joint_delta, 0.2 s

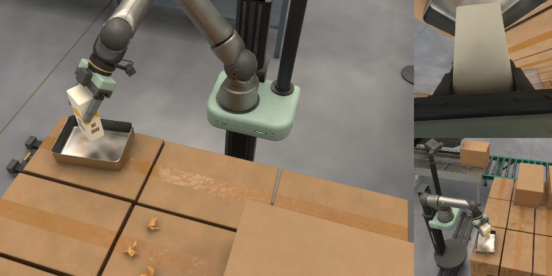R joints 99 39 98 98 -65 58 45, 519 -324 1230, 53 -35 -77, 56 83 0, 70. Torso joints 532. Camera 1160 225 2023, -62 -19 -76, -30 95 0

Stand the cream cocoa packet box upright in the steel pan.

R502501480531483469523498
